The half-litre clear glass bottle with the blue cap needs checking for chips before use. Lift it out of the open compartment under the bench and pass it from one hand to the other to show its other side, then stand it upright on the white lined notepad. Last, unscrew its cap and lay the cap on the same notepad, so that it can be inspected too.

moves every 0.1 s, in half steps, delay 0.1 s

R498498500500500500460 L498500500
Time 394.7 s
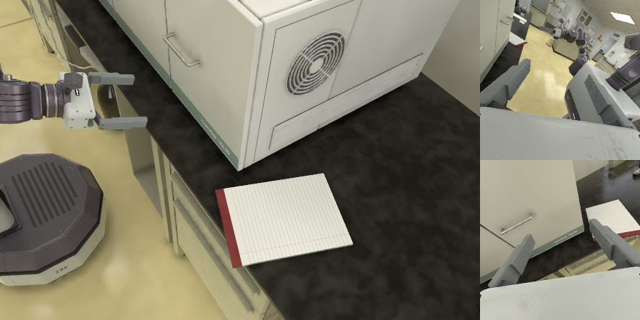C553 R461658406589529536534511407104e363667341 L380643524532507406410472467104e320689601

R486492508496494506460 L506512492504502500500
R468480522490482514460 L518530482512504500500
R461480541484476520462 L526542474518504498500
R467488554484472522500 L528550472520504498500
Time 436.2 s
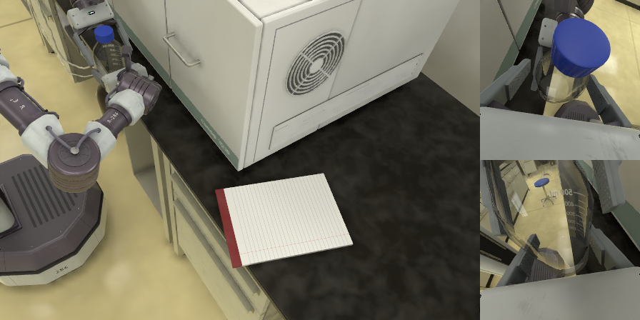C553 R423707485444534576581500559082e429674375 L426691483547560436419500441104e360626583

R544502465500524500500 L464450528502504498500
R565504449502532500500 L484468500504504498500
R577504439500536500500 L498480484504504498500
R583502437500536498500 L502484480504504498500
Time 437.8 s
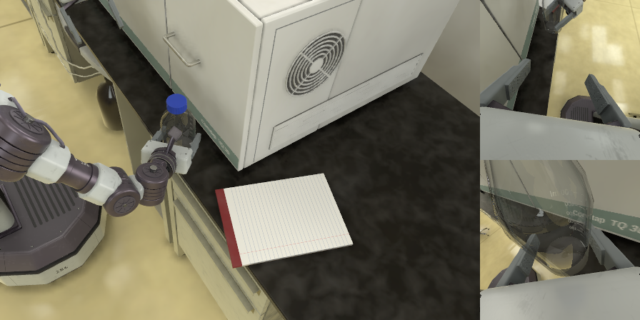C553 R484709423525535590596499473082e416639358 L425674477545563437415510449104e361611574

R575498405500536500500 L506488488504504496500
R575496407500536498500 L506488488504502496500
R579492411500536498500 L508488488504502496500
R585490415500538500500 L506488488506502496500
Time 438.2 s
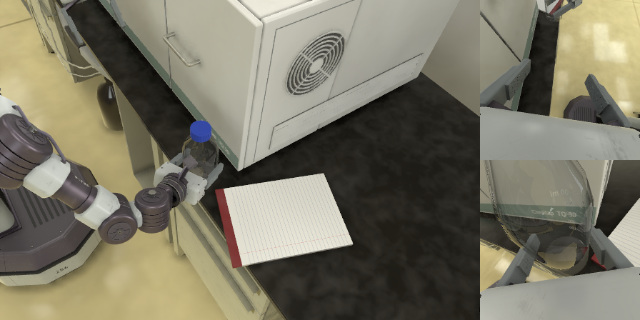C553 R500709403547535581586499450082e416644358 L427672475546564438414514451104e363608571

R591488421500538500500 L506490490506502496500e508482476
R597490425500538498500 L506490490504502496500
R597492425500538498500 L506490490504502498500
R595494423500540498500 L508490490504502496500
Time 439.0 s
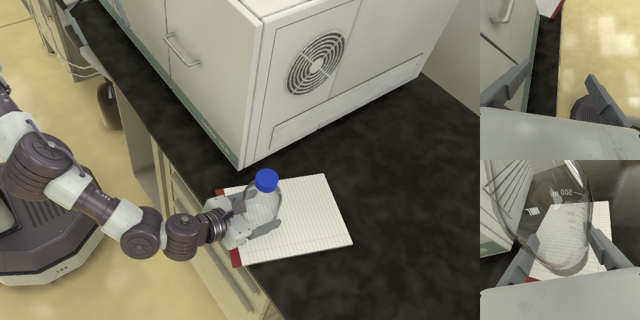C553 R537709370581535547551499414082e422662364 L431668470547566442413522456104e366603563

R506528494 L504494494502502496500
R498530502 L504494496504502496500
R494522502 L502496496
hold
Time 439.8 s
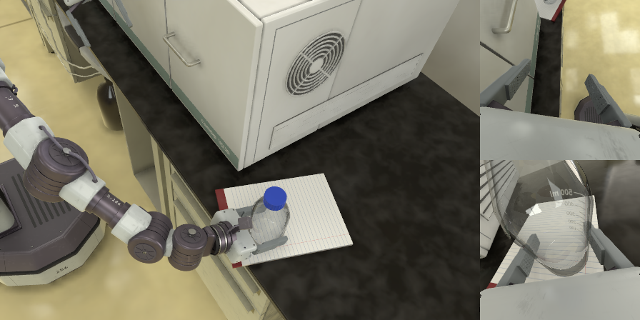C553 R539715367583534544547500412082e424669368 L433667468548567443413526457104e367602561

R494498504
R496496502
hold
hold
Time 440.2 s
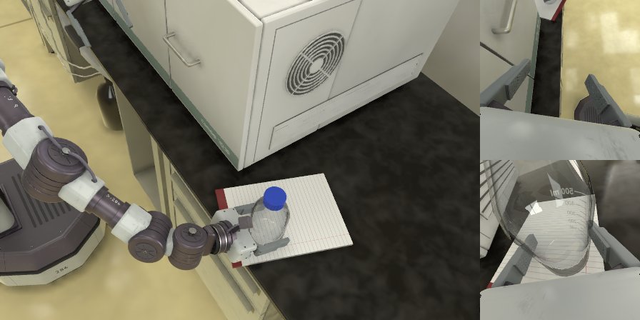C553 R540715367583535544547499412100e424668368 L433667468548567443413525457104e366602561

R494496502
hold
hold
hold
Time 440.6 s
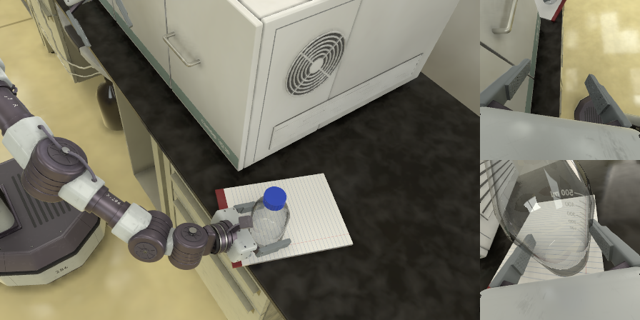C553 R539715368583535544547499412100e424668367 L433667468548567443413525457104e366602561

hold
R494496502
R494496504
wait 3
R494496502500500500460
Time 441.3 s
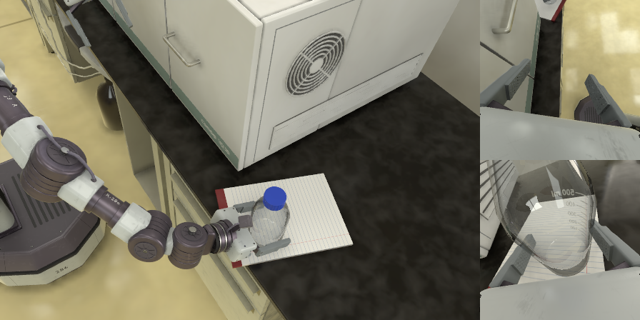C553 R539715368583535543547499412100e424667367 L433667468548567443413525457104e366602561

R494496502500500500460
R494496500500500500460
R496496500500500498460
R496496502500500498460
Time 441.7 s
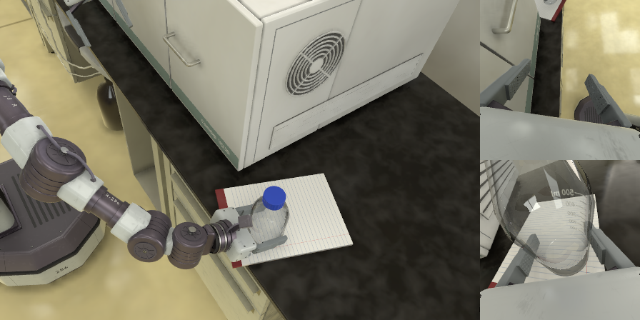C553 R539715368583535544547499412082e424667367 L433667468548567443413525457104e366602561

R496496502500500500490
R496496502500500500490
R496496502500500500490
R492478506498498498500 L502496496502500498462
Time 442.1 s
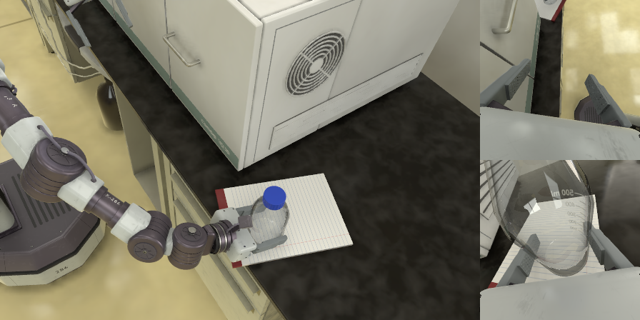C553 R539715368583535544547499412081e424668367 L433667468548567443413525457104e366602561

R486444514494496498500 L510490488504502496500
R470432526488492494500 L514486482506504494500
R449448545480484492500 L512486484508502494500
R431472561478480490500 L510490488506502494500
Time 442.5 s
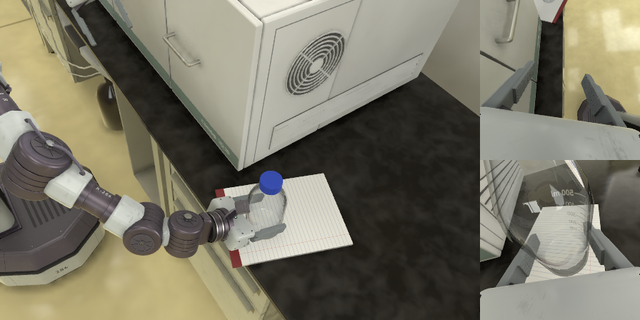C553 R534706373581536545552490415081e419652360 L436666465549567445413530460079e368600556

R421480565478478488500 L512492490506502492500
R413484567478478486500e474434484 L512494490506504492500
R411484567480478484500e474440490 L512492490506504492500
R413482569482480484500e476446494 L510492490506502492500
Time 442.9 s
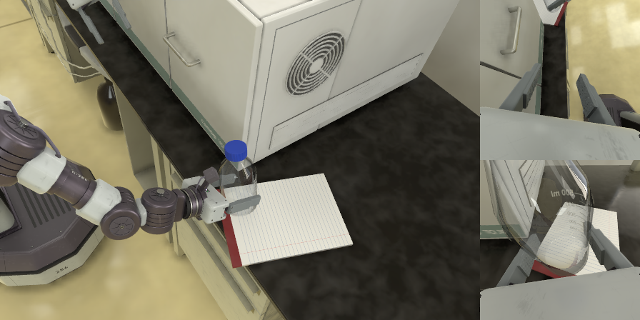C553 R517703387578536551561471426081e413635357 L440664463551567446414536464066e369599552

R417484573480482486500 L510494490508502492500
R425480581480482484500 L512494492508502492500
R431480587482482484500 L510496494506504492500
R435480591482482484500 L510496494506504492500
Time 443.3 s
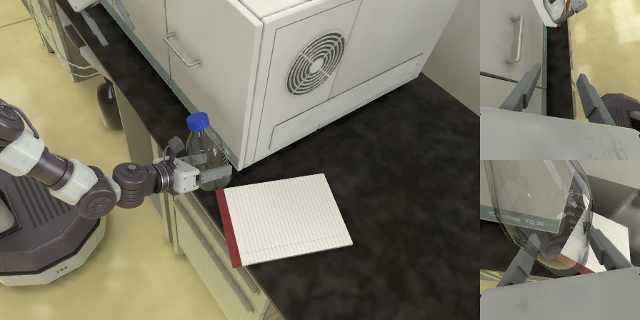C553 R501700403576536555565455440081e409625357 L442663461554567449416543468066e370597548

R437478591482484484500 L508496494506504492500
R439476591482484484500 L506496494506502492500
R437476591482484484500 L506496494506504492500
R437474591482484486500 L506496496506504492500
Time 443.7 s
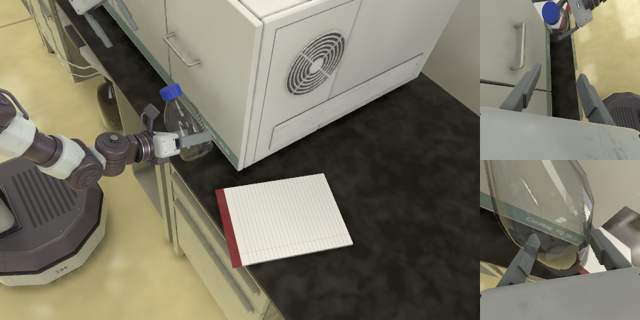C553 R488696422573536558565439455081e408619358 L445663459556566450417549472066e371597545

R437474589482484486500 L504498498506504492500
R437472587482482486500 L504498498506504492500
R435470585482482486500 L502498498506504492500
R449474567486486488500 L500498498504502492500
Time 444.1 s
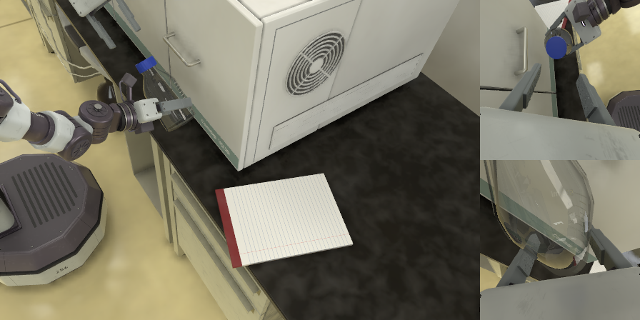C553 R476691440570537561563427472081e408617359 L446663459558565451419554477066e371596543

R472486534 L498498500502502496500
hold
hold
hold
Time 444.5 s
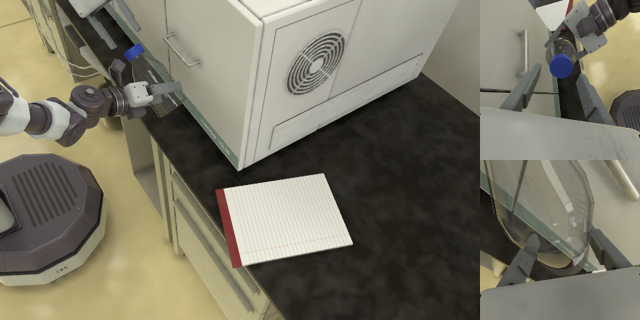C553 R473690445569537562562425476081e408618359 L447663459559565451420556478066e372596543

R496496500
hold
R498496500 L494496502
hold
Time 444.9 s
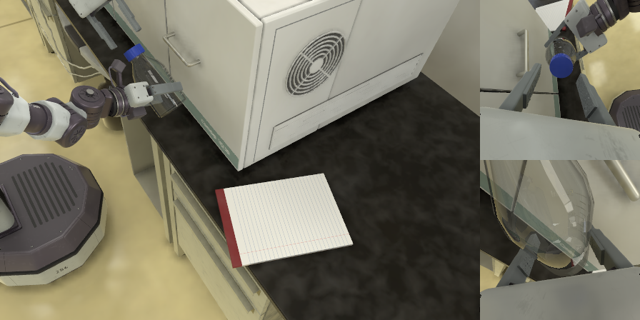C553 R473690445569537562562425476081e408618359 L446663459559565451420556478066e371596543

L496498502
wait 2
L504506494
L512516486e516510478
L516520482
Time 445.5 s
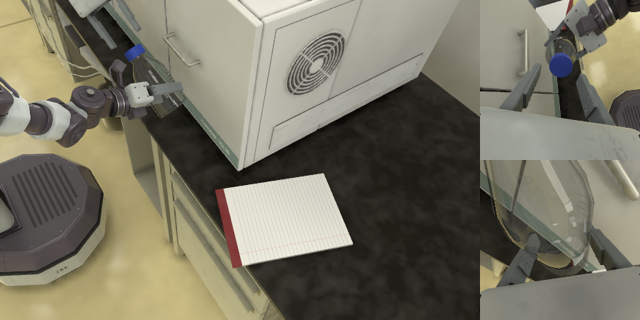C553 R473690445569537562562425476081e408618359 L447664458559565451420556478066e373597542

L516518482
L516518484500500498500
L514518484
L506510490
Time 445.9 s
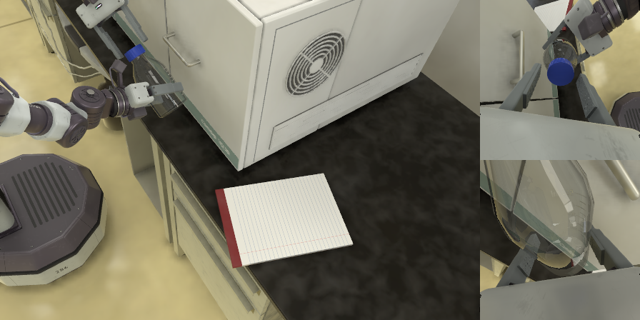C553 R473690445569537562562425476081e408618359 L451669454559565451420556478066e377600537

L500502496
hold
L496496502500500500460
L496496502500500500460
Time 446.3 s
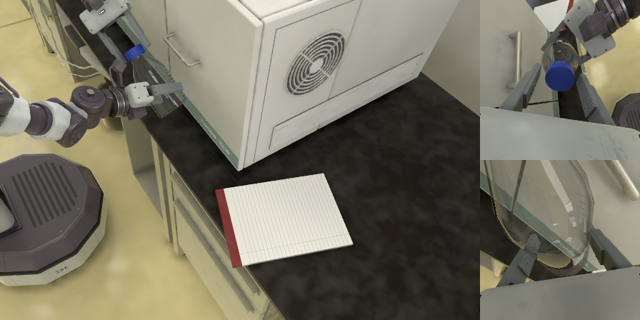C553 R473690445569537562562425476081e408618359 L452670453559565451420556478066e377601537

L498498500500500500460
L498498500500500500460
L496498500500500500460
L496498502500500498490
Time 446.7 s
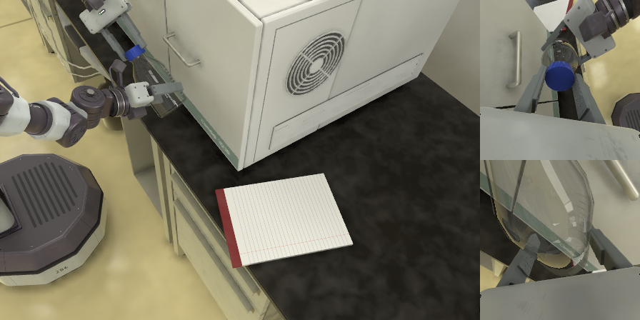C553 R473690445569537562562425475081e408618359 L452670453559565451420556478046e377601537

L496498502500500498490
L496498502500500500490
L496496502496496504500
L496496500472470522500
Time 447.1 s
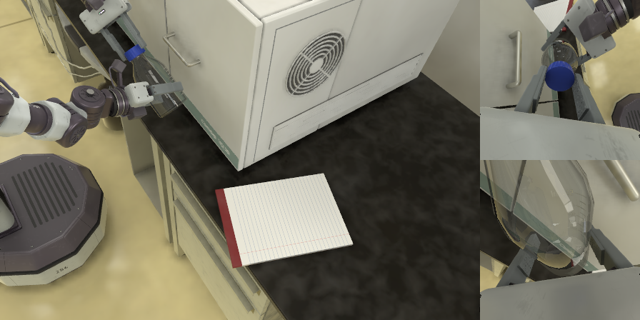C553 R473690445569537562562425476081e408617359 L452670453559565451420556478046e377601537

L498496500447442543500
L498496502435428553500
L498498502431426555500
L496498502431426555500e516538514
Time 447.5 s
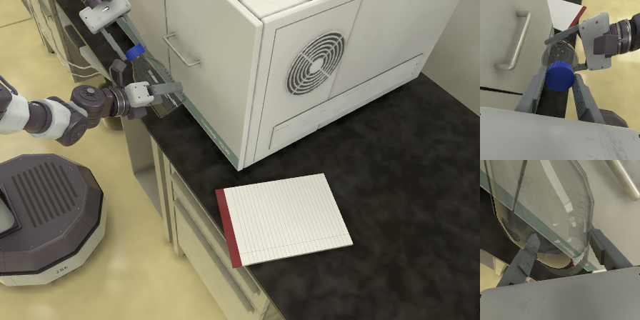C553 R473690445569538562562426476081e408617359 L452670453559565452428516433046e380608541

L496498500433426555500
L496498500435428555500
L496498500435428553500
L496498500435428553500
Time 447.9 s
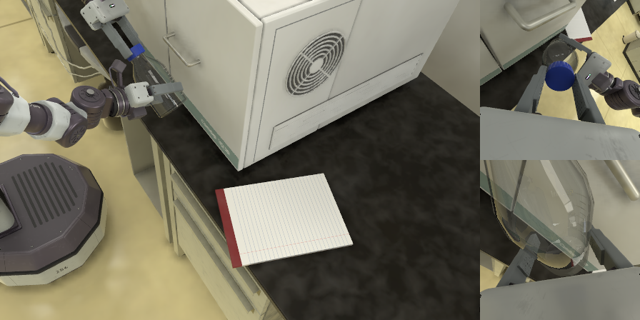C553 R473690445569537562562425476081e408618359 L452670453559565452478456413046e383616543

L496498500433428553500
L496498498433428553500
L496498498433428555500
L496498498433428555500e512538498
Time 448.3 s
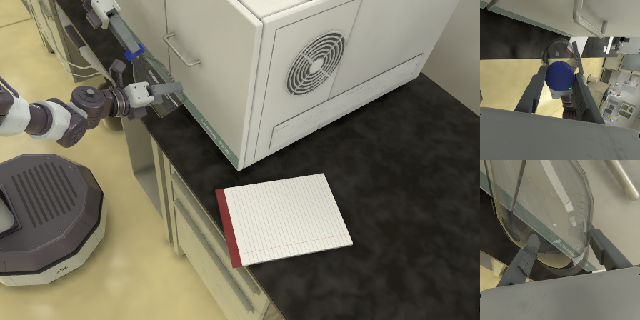C553 R473690445569537562562425476081e408618359 L452670454559565453542425449046e386624544

L496498498433428553500
L496498498433428553500
L498498498433428553500
L498498498433426553500
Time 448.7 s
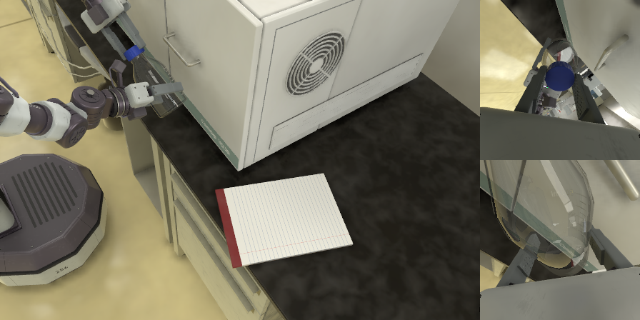C553 R473690445569537562562425476081e408618359 L452670454558566452580442518046e388632543

L498498498433426553500
L498498498433426553500e506532494
L498498498437432549500e502510498
L498498498460456531500
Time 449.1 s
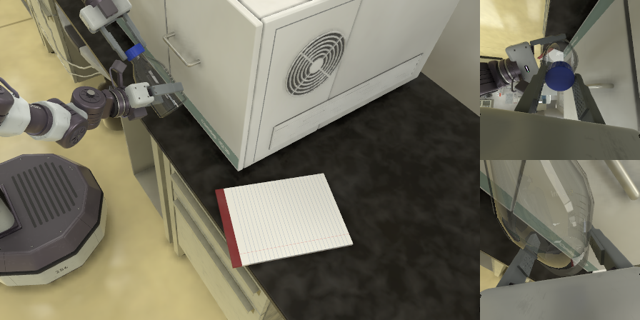C553 R473690444569537562562425476081e408618359 L452670453558566452566496575046e389637542

L498498498484484510500
hold
L498498498498500498500
hold
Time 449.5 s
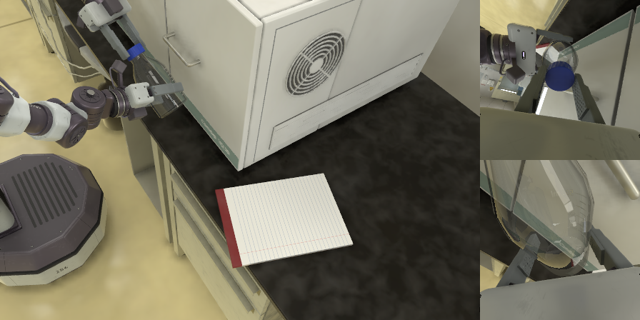C553 R473690444569537562562425476081e408618359 L452670453558565452556511582046e389637542

hold
L498498498500500498520
hold
hold
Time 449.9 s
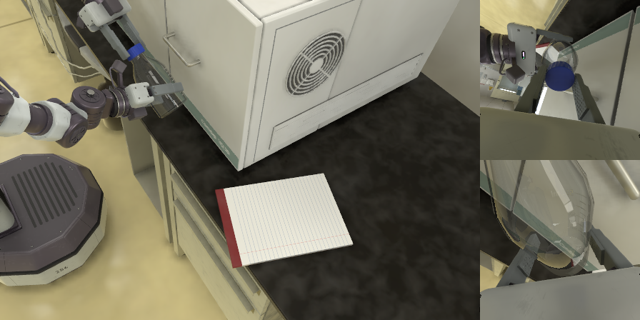C553 R473690445569537562562425476081e408618359 L452670453559565452555512583050e389637542

hold
hold
hold
R498498498 L492492504
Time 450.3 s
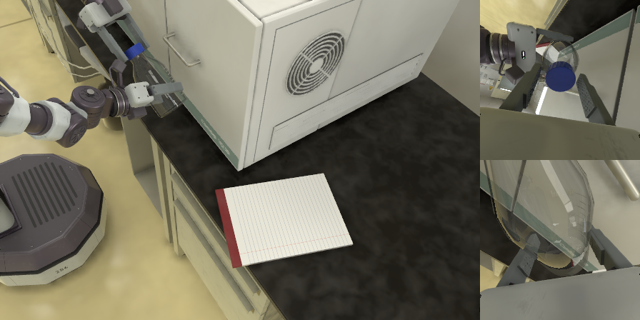C553 R473690445569537562562425476081e408618359 L452670453559565452555511583066e389638542

R502498492502502500500 L472470522500502500500e486466526
R508502482504506502500 L452450539e475438542
R521508458510516508500 L458460531
R537514430516526512500 L476482512
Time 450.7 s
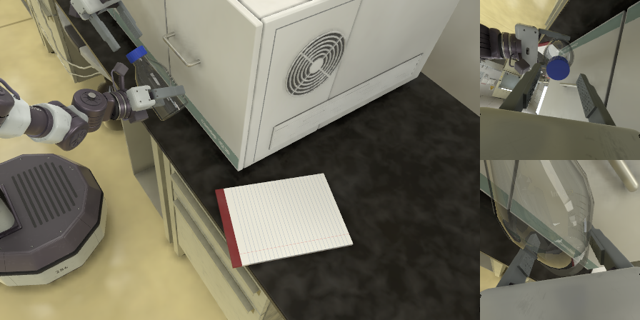C553 R475691440571537560562428469081e408618359 L446663459559565451556511582066e385629549

R547520411518530512500 L492498498502500502500
R549522407518530512500 L496502494
R547518409520530512500 L494500496
R547512413520532510500 L492500500500502500500
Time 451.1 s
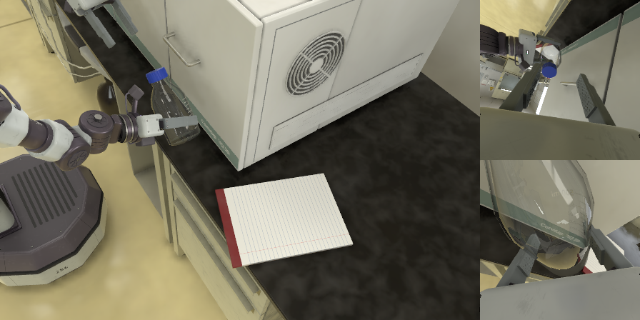C553 R486696421580536548560440447081e407619358 L445663458558566452556511582066e386628548

R551506417520532508500 L492498500
R555506419520532510500 L492500498
R557506417520532510500 L494500496
R557506417520530508500 L494502496
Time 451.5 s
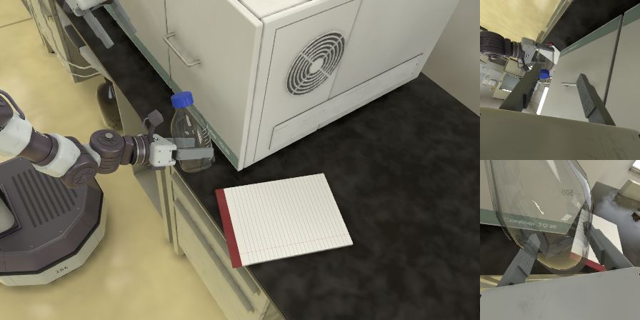C553 R498698403587536535549454426081e407621358 L444663458558566451556511582066e386629548

R559508419520530506500
R563508423522530506500 L492500498
R569508429522532504500 L492500498500502498500
R573510433522532504500 L492500496
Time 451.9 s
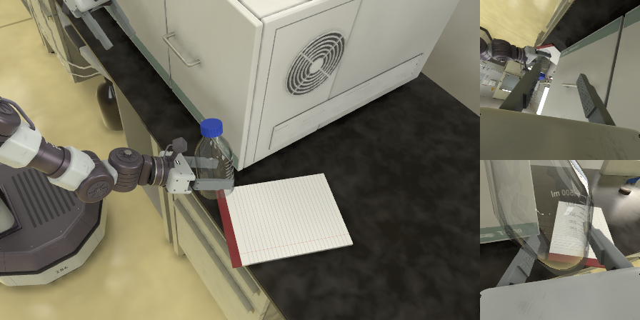C553 R512701387591536521533469411081e410626357 L443664457558566451557511582066e386629548

R577512437522530504500
R575510441522530502500 L494498498
R571512441522530500500 L494498496
R567514443524530500500 L492498496
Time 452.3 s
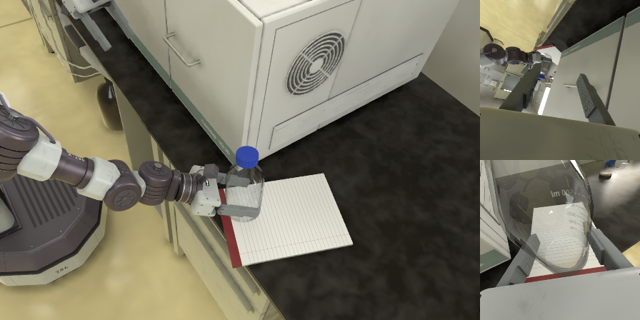C553 R529705374593535507513486402081e414638357 L443664456558565451557511581066e386629547

R557518447522528500500
R545522455518524498500 L494498500498500500500
R526526472512516498500 L494498500
R508526490
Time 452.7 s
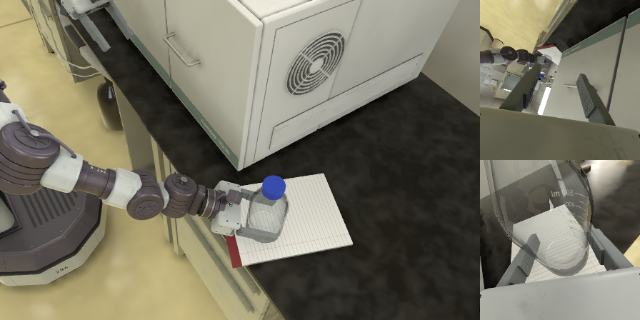C553 R540710364594535497496499400081e419650360 L442664456558565451557511581066e386630548

R498526500
R494526502
R494514500
hold
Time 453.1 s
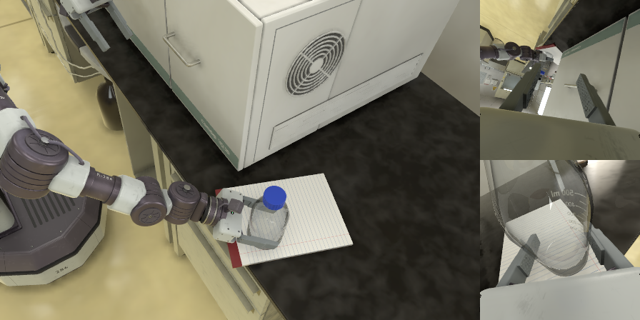C553 R540715364594534496496499400081e420654361 L442664456558565451557511581066e386629547

hold
hold
R498500502
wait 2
L500500498
hold
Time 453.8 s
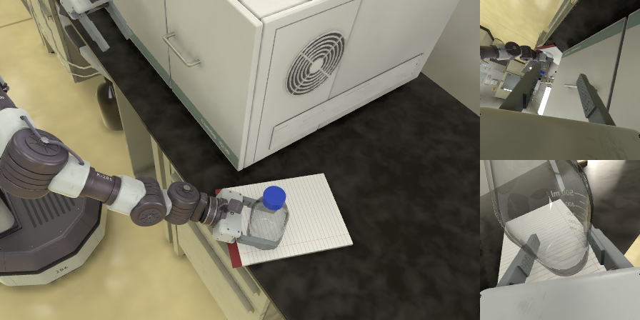C553 R540715364594534496496499400081e420654361 L442664456558565450557511581066e386630547

R496500502 L498498500
hold
hold
R498498502500500500523
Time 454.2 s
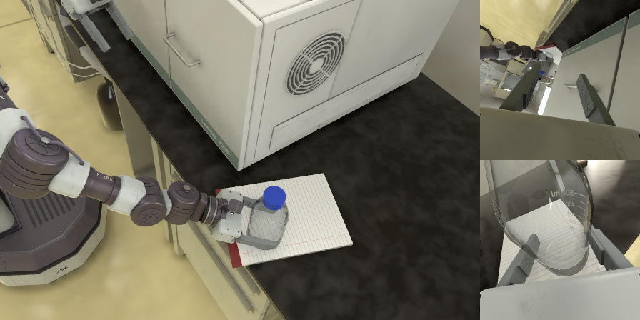C553 R540715364594534496496499400081e420654361 L442664456557565450557511581066e386630547

R498496502
hold
R490490500
R460470503
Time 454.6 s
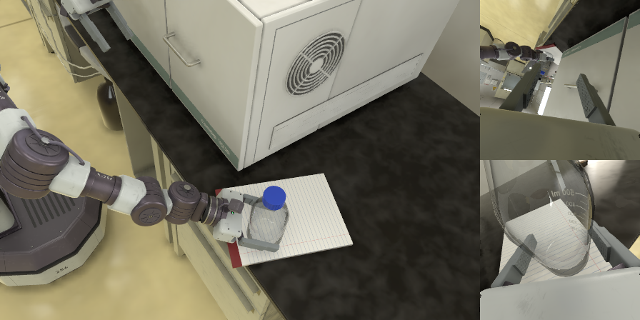C553 R539715364594535496496499400103e420654361 L443664455557565451557511581066e386630547

R430446505498500498500
R434420505496502498500
R460406505494506498500
R498400502490512496500
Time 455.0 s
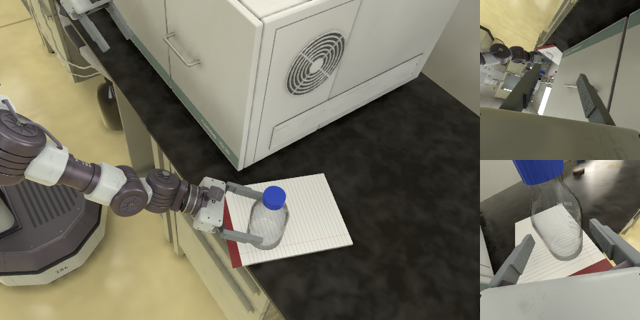C553 R528700365594533493494497400104e413634357 L442664456558565451557511581066e386630547

R528402498486514492500
R556410487482518490500
R570416477480522490500
R568426471482526490500
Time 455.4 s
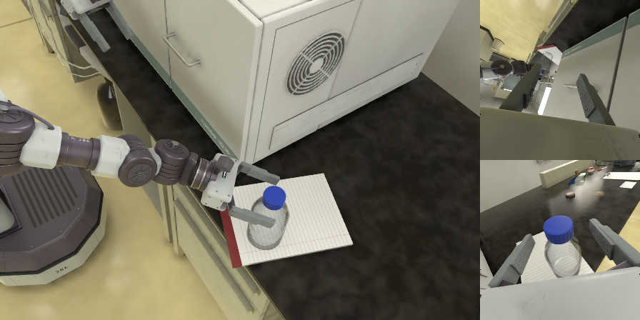C553 R539682363594526477480485403104e415636358 L442664456557565451557511581066e386630547

R558432469484528490500
R544444469488530492500
R530456470494532496500
R514468472498534498500
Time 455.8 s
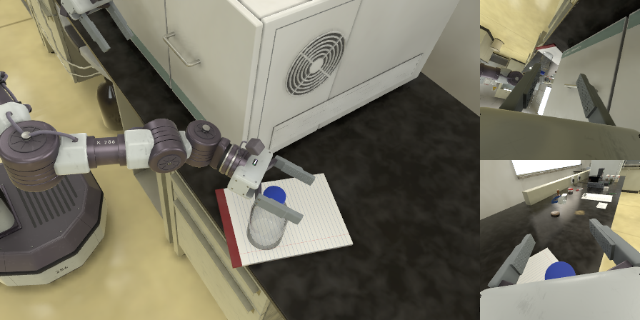C553 R549670356588519456460479411104e423654364 L443664455558565451557511581066e386629547

R500474476504536502500
R484478478510536504500
R470480482516532508500
R460484487520528510500
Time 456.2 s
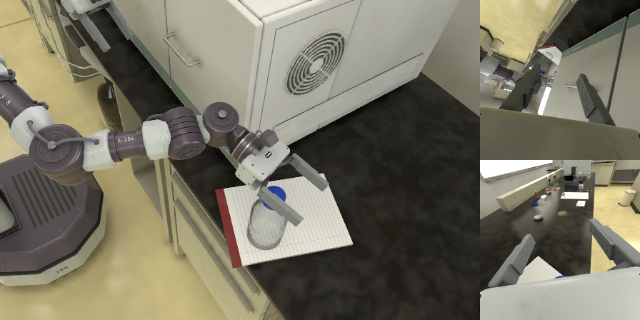C553 R548666351574525437440482422104e430661372 L443664456558565451557511581066e386629547

R452490495524524512462
R450502513528518514500
R450512527530512516500
R455524541530506516500
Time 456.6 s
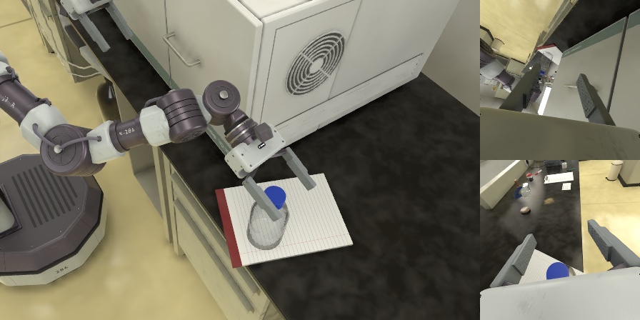C553 R538666353561545435431490428089e434665378 L442664455558565451557511581066e386629547

R459536551530502516500
R465552558532500518500
R475556562530498516500
R485538542520498510500
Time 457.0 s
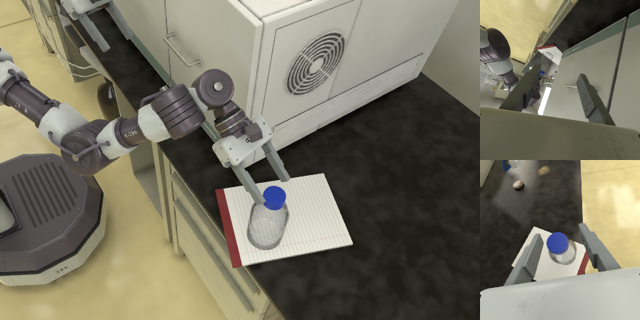C553 R532676364555565447432499427066e439675389 L442664455557565451557511581066e386629547

R492512518
hold
hold
R506508492
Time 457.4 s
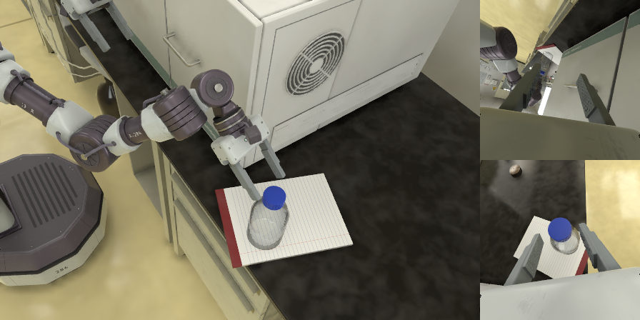C553 R531678366554567450432500427066e439676391 L442664455558565451557511581066e386629547

R516518484
R518522480
R516520482
R510510490
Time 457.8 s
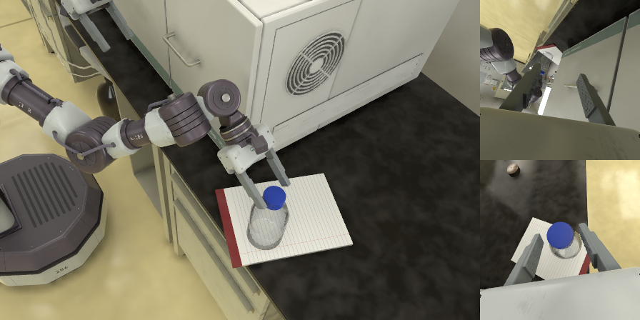C553 R535683362554568450432500427066e438674388 L443664455558565451557511581066e386629547

hold
R496496502
R494498502500498500460
R496498500500498500460
